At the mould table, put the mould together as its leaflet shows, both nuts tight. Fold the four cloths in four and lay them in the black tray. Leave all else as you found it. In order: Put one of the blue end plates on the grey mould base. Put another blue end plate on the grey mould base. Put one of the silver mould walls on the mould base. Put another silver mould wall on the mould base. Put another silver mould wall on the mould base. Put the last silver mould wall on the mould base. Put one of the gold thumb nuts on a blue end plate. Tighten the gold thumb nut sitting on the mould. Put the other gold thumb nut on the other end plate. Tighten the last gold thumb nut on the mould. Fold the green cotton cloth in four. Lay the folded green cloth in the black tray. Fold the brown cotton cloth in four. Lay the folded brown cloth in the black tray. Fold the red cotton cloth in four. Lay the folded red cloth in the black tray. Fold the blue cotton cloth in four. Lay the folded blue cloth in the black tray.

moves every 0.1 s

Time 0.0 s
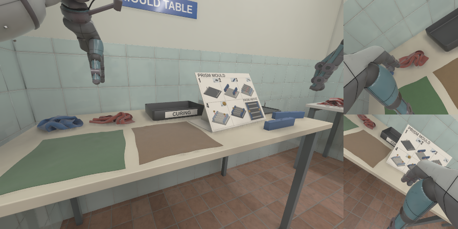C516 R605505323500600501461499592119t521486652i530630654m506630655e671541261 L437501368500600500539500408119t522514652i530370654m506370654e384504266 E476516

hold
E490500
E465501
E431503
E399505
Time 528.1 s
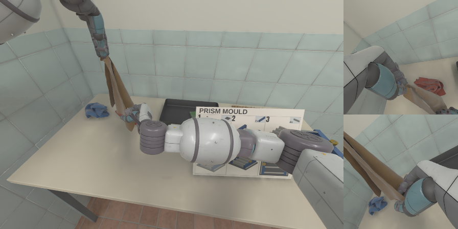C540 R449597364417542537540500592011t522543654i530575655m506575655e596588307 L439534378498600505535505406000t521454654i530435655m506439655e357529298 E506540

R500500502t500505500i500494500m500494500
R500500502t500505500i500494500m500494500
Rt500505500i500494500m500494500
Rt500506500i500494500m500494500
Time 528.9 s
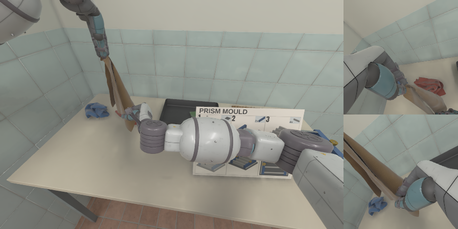C540 R449597365417542537540500592000t522548655i530567656m506564655e596588307 L439534378498600505535505406000t521454654i530435655m506439655e357529298 E506540

Rt503532486i498479490m500490495
Rt503532487
Ri499478491
hold
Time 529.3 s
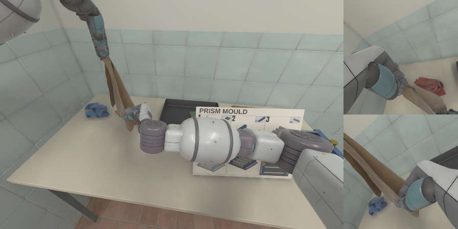C540 R449597365417542537540500592000t519550654i524568655m505562654e596588307 L439534378498600505535505406000t521454654i530435655m506439655e357529298 E506540

hold
hold
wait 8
R506499498499499497500 L499502499500501500500
R513496496498499494500 L498504497500502500500
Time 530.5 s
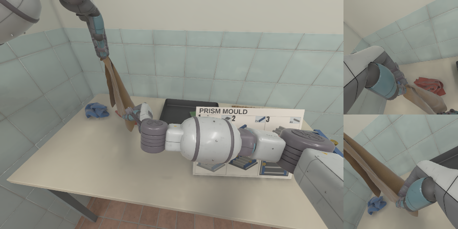C540 R450597364418544536540500592000t519549654i525567656m505562654e596587307 L438534377498600505534505406000t521454654i530435655m506439655e357529298 E506540

R520493495498498492500e518476502 L496505495500503500500
R524492493498497490500e521471501 L496506494499504500500
R527491493497497488500e523466501 L494508493499505500500
R527489491496497487500e521464500 L494510492499506499500
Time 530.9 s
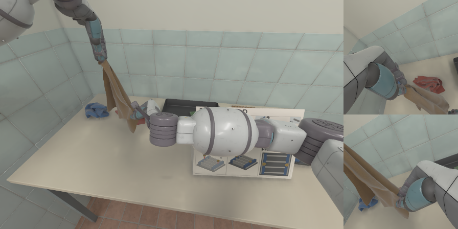C540 R460595361424556532537498593000t519549654i525567656m505562654e604577308 L436537375498600504528505404000t521454654i530435655m506439655e354530295 E506540

R525488490496497487500e519463500 L492512491499506499500
R524487490496497487500e517462500 L491513491499505499500
R521487490496496486500 L491514490499505500500
R520486492496496486500 L491514490500505500500
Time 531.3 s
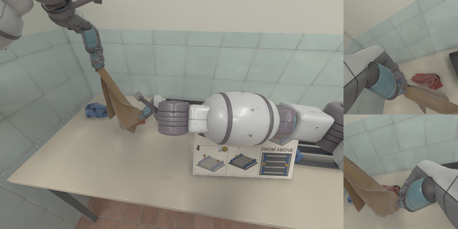C540 R470591357434571525532496595000t519549654i525567656m505562654e611563308 L433542371499600503521504402000t521454654i530435655m506439655e349533289 E506540

R517485491496496486500 L491515489500506500500
R516485491496497486500 L489516488499506499500
R513483491496497486500e500463504 L489516488499506499500
R511482491496497487500e500463503 L489516488499505500500
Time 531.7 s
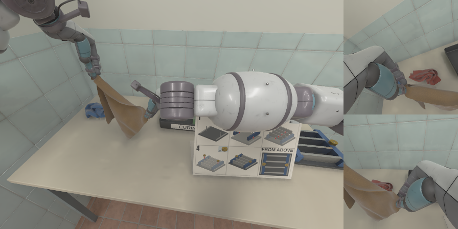C540 R476585353447583519527495596000t519549654i525567656m505561653e613549308 L429549367499600503513503401000t521454654i530435655m506439655e343536281 E506540

R509482491496497487500 L489516488499505500500
R508482491496497486500 L489516487499506499500
R506483491496496486500 L488518487499506499500
R503481492496496486500 L488518486500506500500
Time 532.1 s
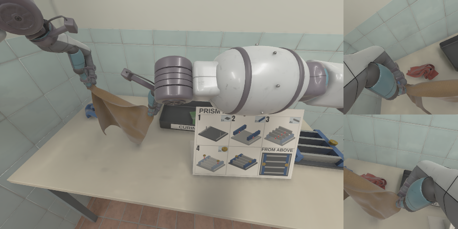C540 R480578349462592513522496598000t519549654i525567656m505561653e611537310 L425556362500600502505502400000t521454654i530435655m506439655e338539271 E506540

R500480492496497486500e484467507 L488518486499505500500
R498479492496497486500e480465507 L488519486499505499500
R496480492496497487500e479466506 L487519486499505499500
R494479493496497487500 L487518486500506500500
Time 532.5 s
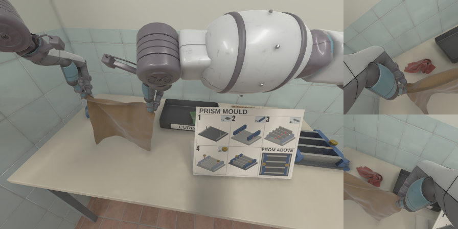C540 R480570346479598506517497599000t519549654i525567656m505561653e605523312 L420563356500600501498501400000t521454654i530435655m506439655e333540260 E506540

R493482493496497487500 L488518486499506500500
R492482494497497488500 L489517488499505499500
R491485495498498490500 L491515489499504499500
R492487496498498492500 L492513491500503500500
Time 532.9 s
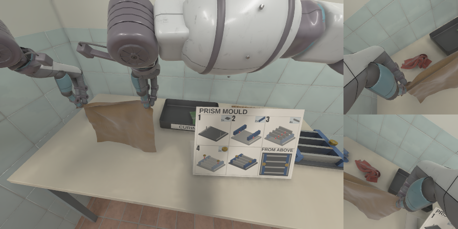C540 R477564343494600502513499599000t519549654i525567656m505561653e595514314 L416570351500600500491500400000t521454654i530435655m506439654e330541250 E506540

R494490497498498493500 L493510493500502500500
R496492497498499495500 L495507494500502500500
R498495498 L497504496
R499498499500500499500 L499502499
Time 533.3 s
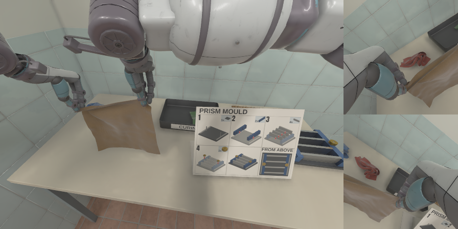C540 R476561342500600500512500599000t520549654i525567656m505561653e590510315 L414572349500600500489500401000t521454654i530435655m506440654e328540245 E506540

hold
hold
hold
hold
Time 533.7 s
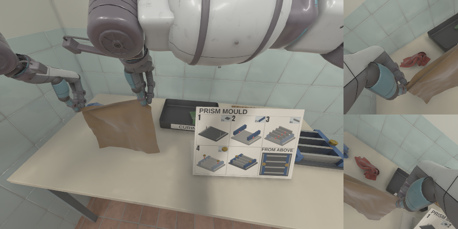C540 R476561342500600500512500599000t520549654i525567656m505561653e589509315 L414573349500600500489500401000t521454654i530435655m506440654e328540245 E506540

hold
hold
hold
hold
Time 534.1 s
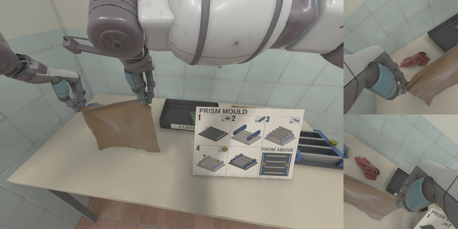C540 R476561342500600500512500599000t520549654i525567656m505561653e589509315 L414573349500600500489500401000t521454654i530435655m506440654e328540245 E506540

hold
hold
hold
hold
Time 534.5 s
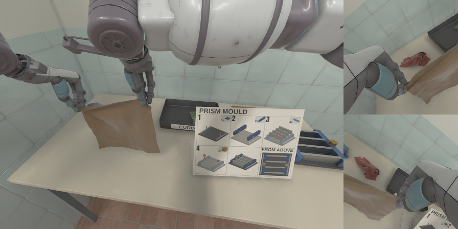C540 R476561342500600500512500599000t520549654i525567656m505561653e589509315 L414572349500600500489500401000t521454654i530435655m506440654e328540245 E506540

hold
hold
hold
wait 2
R497502497 L496503497
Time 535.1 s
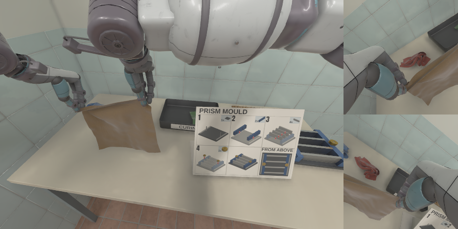C540 R476561342500600500512500599000t520549654i525567656m505561653e589509315 L414573349500600500489500401000t521454654i530435655m506440654e328540245 E506540

R493505494 L492506493
R488509490 L488509489
R486510488e486501505 L485510488
R487514489e486502505 L486514489
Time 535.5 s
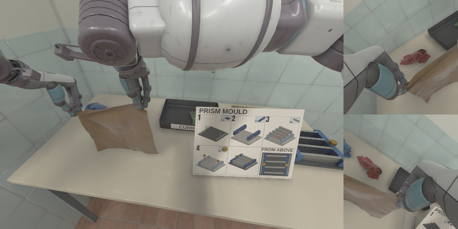C540 R472565339500600500512500599000t520549654i525567656m505561653e585510317 L410576346500600500489500401000t521454654i530435655m506440654e327540238 E506540

R490517493e489504505 L489517493
R495523499 L494522498
R499523505 L498522504
R502523511 L500522509
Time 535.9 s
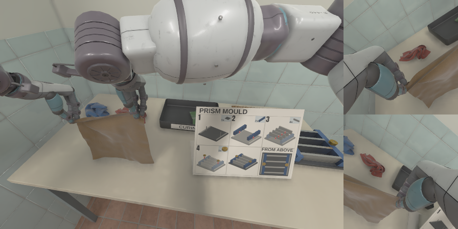C540 R469572337500600500512500599000t520549654i525567656m505561653e582514319 L407583345500600500489500401000t521454654i530435655m506440654e326539234 E506540

R502521515 L501521512
R502520517 L502519514
R502520518e505509501 L501518515
R503518520e503510501 L501516516
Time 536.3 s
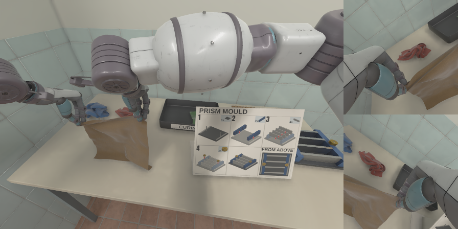C540 R470581344500600500512500599000t520549654i525567656m505561653e583519320 L408591350500600500489500401000t521454654i530435655m506440654e327541238 E506540

R503517521e504511501 L502514516
R503517521e504511501 L502514517
R503515522 L502512518
R503517521 L502514517
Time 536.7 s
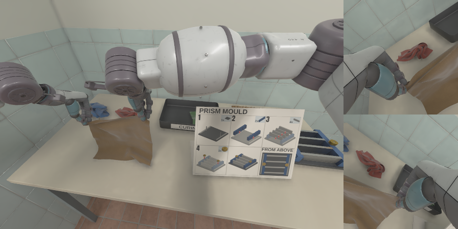C540 R471587352500600500512500599000t520549654i525567656m505561653e584523320 L409597357500600500489500401000t521454654i530435655m506440654e328543245 E506540

R503516522 L502513517
R503516522 L501513517
R503515522 L501513518
R503516522e501508501 L502512518e504502514
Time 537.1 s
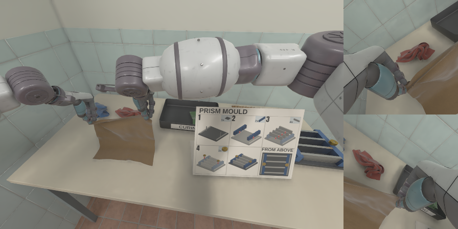C540 R472594361500600500512500599000t520549654i525567656m505561653e584528321 L409602364500600500489500401000t521454654i530435655m506440654e330546251 E506540

R503516522 L502513517
R503516522 L502512517
R503516521 L502514517
R503516522 L501512518
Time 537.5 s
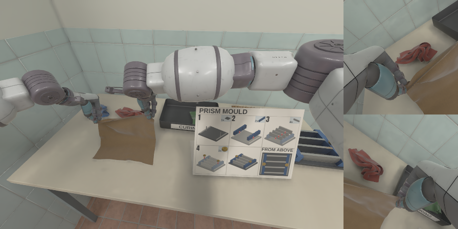C540 R473600369500600500512500599000t520549654i525567656m505561653e584531321 L410607371500600500489500401000t521454654i530435655m506440654e332547257 E506540

R503516522e499508501 L502513517
R503516522e498507501 L502513517
R503515522 L502513517
R502516522 L501512517
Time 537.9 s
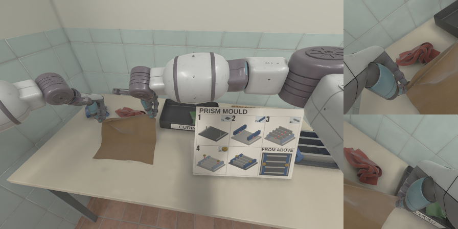C540 R474607378500600500512500599000t520549654i525567656m505561653e583535322 L411612378500600500489500401000t521454654i530435655m506440654e334550263 E506540

R503517522 L501513517
R503516522 L502513518
R504515522e497508501 L502513517
R503515520e496507501 L502512516
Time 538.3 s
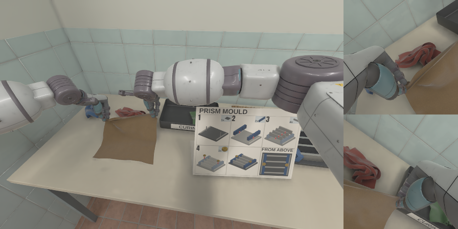C540 R475613386500600500512500599000t520549654i525567656m505561653e581539322 L412617385500600500489500401000t521454654i530435655m506440654e337553269 E506540

R503514519e496507501 L501511515
R502512516 L501510513
R502510514 L501509511
R501507511 L501506509
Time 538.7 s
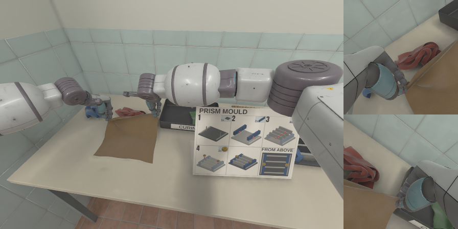C540 R476618393500600500512500599000t520549654i525567656m505561653e579542323 L413621390500600500489500401000t521454654i530435655m506440654e339555273 E506540

R502506509 L500504506
L499502503
R501501502 L500501501
hold
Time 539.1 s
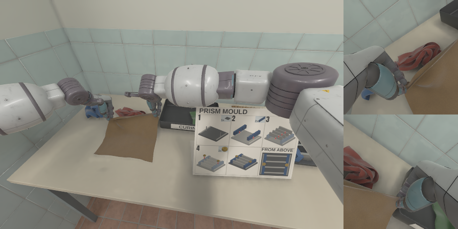C540 R476620395500600500512500599000t520549654i525567656m505561653e579544323 L413623392500600500489500401000t521454654i530435655m506440654e340556274 E506540

hold
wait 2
R500498496 L499500498
R499496491 L499499495
R499494486 L499499492
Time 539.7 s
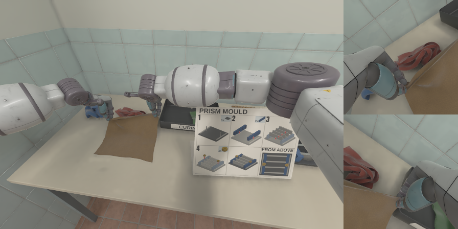C540 R476619394500600500512500599000t520549654i525567656m505561653e579543323 L413622391500600500489500401000t521454654i530435655m506440654e340555273 E506540

R499493483e505493499 L499499491
R499493481e505492499 L499499490
R498492479e505493499 L499499489
R498493478e504495499 L499500488
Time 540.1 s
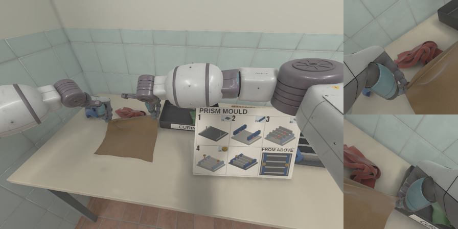C540 R475616386500600501512499599000t520549654i525567656m505561653e581541322 L412622387500600500489500401000t521454654i530435655m506440654e338555271 E506540

R498494479e504496499 L499501488
R499498479e503498499 L499501489
R499502478e503500499 L499502489
R498504478e502501499 L499503489500501500500
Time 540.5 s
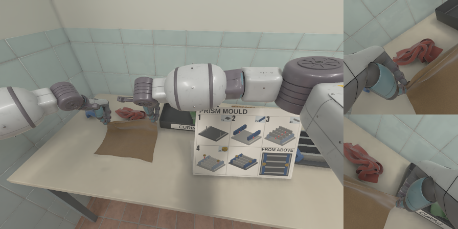C540 R475615378500600501512499599000t520549654i525567656m505561653e583540322 L412622383500600500489500401000t521454654i530435655m506440654e337554267 E506540

R498505478e500502500 L499504488
R498506478e501502500 L498504488
R498506477499501500500 L499505488
R499505478 L499504489500501500500
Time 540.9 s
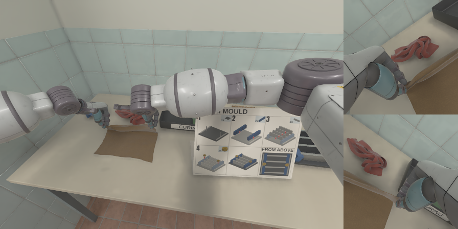C540 R474617369500600500513500599000t520549654i525567656m505561653e584541322 L412624378500600500488500401000t521454654i530435655m506440654e335553264 E506540

R499506478 L499504489
R499509479 L499505489
R498510480e498504500 L499506489
R498512481500501500500e496504501 L498508490499501500500
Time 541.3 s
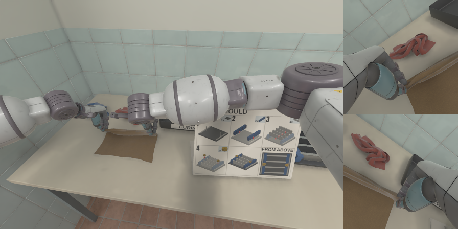C540 R473621360500600500513500599000t520549654i525567656m505561653e584543322 L411626374500600500487500401000t521454654i530435655m506440654e333553260 E506540

R498513482 L498508490
R499516482 L499511490
R500515484 L500509491
R500515485 L500509491500501500500
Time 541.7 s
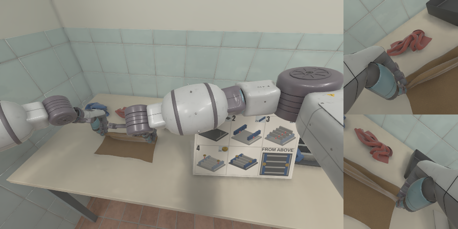C540 R473626353500600500514500599000t520549654i525567656m505561653e583546322 L411629370500600500486500401000t521454654i530435655m506440654e333552258 E506540

R500514486500501500500 L499508492
R499511488e496506500 L499507493
R499510490e496504500 L499507494
R500508493e497502500 L499505496
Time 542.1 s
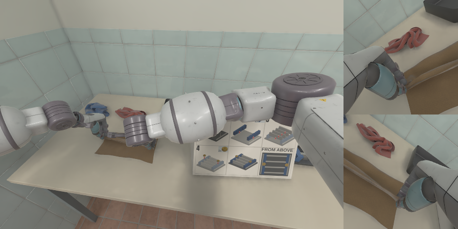C540 R472631349500600501515499599000t520549654i525567656m505561653e582550322 L411633367500600500485500401000t521454654i530435655m506440654e332553256 E506540

R501507493 L499505497
hold
R500501499
hold
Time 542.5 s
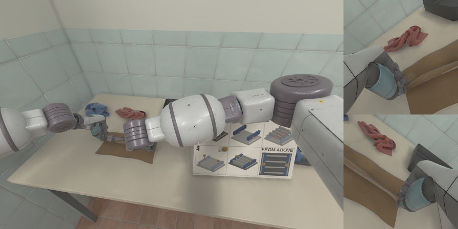C540 R472633347500600500515500599000t520549654i525567656m505561653e581551322 L410634366500600500485500401000t521454654i530435655m506440654e332553256 E506540

hold
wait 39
R501502497500501500500 L500501499
R501504495 L500502499500501500500
R500506493 L500503499
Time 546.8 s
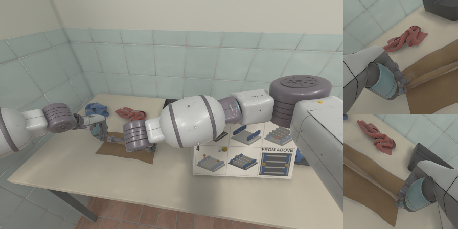C540 R472634346499600500516500599000t520549654i525567656m505561653e581552322 L411634366500600500485500401000t521454654i530435655m506440654e332553256 E506540

R500506492500501499500 L500503499
R500507491 L500503499
R500507491500502500500 L500503499500501500500
R501507492 L500503499
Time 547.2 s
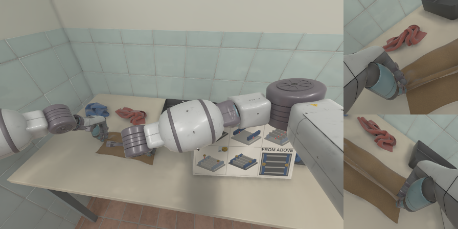C540 R472637343500600500517500598000t520549654i525567656m505561653e580554322 L411635366500600500484500401000t521454654i531435655m506440654e332553256 E506540

R501506493 L501503498
R501505495
R500503496500501500500 L500502499
hold
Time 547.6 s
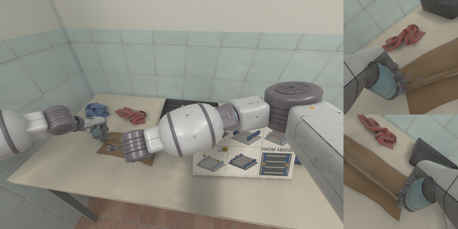C540 R472639340500600500518500598000t520549654i525567656m505561653e580556322 L411636365500600500484500401000t521454654i531435655m506440654e332553255 E506540

hold
R500500500
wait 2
Rt505528489i504480492m501495497 Lt503474490i498515493m500505496
Rt503512495i504493497m501505500 L499499500t502489495i499502497m500494499
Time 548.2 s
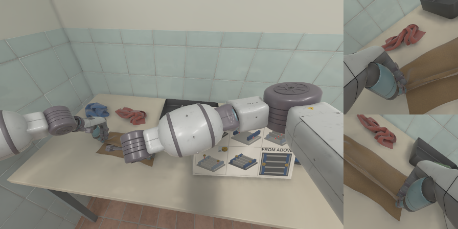C540 R472639340500600500519500598000t521549654i528567656m505561653e580556322 L411636365500600500484500401000t521453654i529435655m506440654e332553255 E506540

R500500499t501493499i503508499m501513501 Lt501506499i500488500m499480502
Rt499486499i500514500m501513500 Lt501514500i501487500m500484501
Rt499484500i500516500m500515502 Lt500517501i500483501m500484500
Rt500490500i500508500m500509501 Lt500510501i500491501
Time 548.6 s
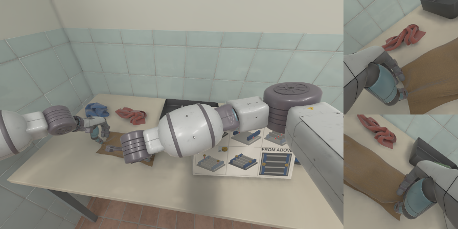C540 R472639340500600500519500598023t521537653i529582655m506577654e580556322 L411636365500600500484500401026t521466653i530419655m506420654e332553255 E506540

Ri500501499 Lt500503500i500496500m500496500
hold
Lt500499500i500501500
L501500499
R500499500
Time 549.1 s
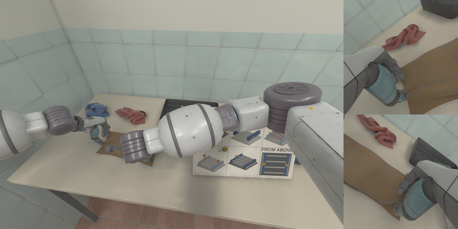C540 R472639340500600500519500598025t521535653i529581655m506581655e580556322 L411636365500600500484500401028t521466653i530418655m506418654e332553255 E506540

R500499499 L500499499
hold
hold
hold
R500496498e498494501 L500496498
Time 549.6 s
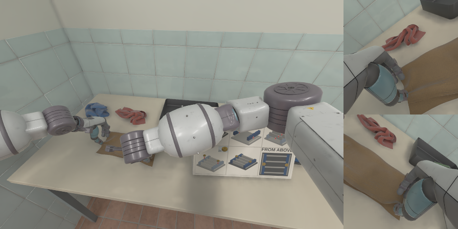C540 R472638340500600500519500598025t521535653i529581655m506581655e580556322 L411636365500600500484500401028t521466653i530418655m506418654e332553255 E506540

R499491496 L500491496
R499485495 L499485495501501500500
R499484495 L500483495
R500482497 L500482496500500500500
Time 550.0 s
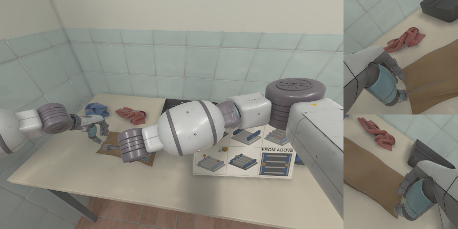C540 R472634338499600500519500598025t521535653i529581655m506581655e580553322 L411631363500600501483501401028t521466653i530418655m506418655e331551253 E506540

R500482497 L500483497
R500484498e500488501 L499484499
R500487499 L500486500
R499489500 L500489500
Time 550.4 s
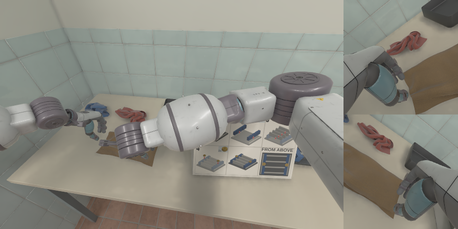C540 R472627337499600501519500598025t521535653i529581655m506581655e580549323 L410624362500600500483500401028t521466653i530418655m506418654e330549251 E506540

R500491500 L500492500
L500495500
R500498501
L500499500
